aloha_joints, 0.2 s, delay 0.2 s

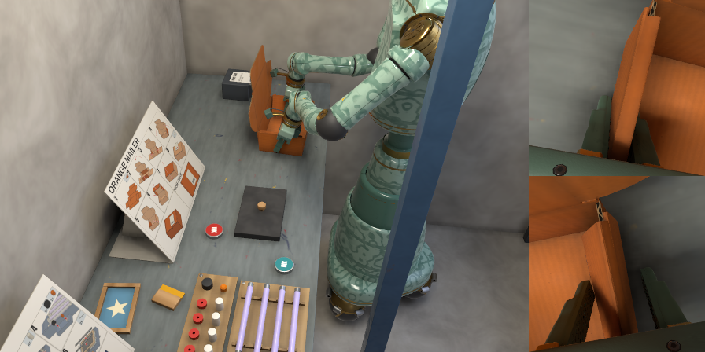R joints 10 -2 -15 88 30 -103 48, 426 -144 833, 20 1 -98, -1 -100 -1, 47. L joints 47 21 -89 86 50 -79 98, 429 79 826, 34 -1 -94, -3 -100 0, 13. Torso joints 458. Base. Camera 252 1500 1968, 12 -74 -67, -99 -16 1
[0.821, 0.373, -1.546, 1.493, 0.872, -1.379, 1.710, 0.12, 0.182, -0.038, -0.264, 1.539, 0.521, -1.798, 0.839, 0.43, 0.458, 0.000, 0.000, 0.000]

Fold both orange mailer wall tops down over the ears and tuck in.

[0.812, 0.376, -1.554, 1.487, 0.840, -1.357, 1.711, 0.11, 0.176, -0.022, -0.273, 1.533, 0.501, -1.761, 0.831, 0.00, 0.458, 0.000, 0.000, 0.000]
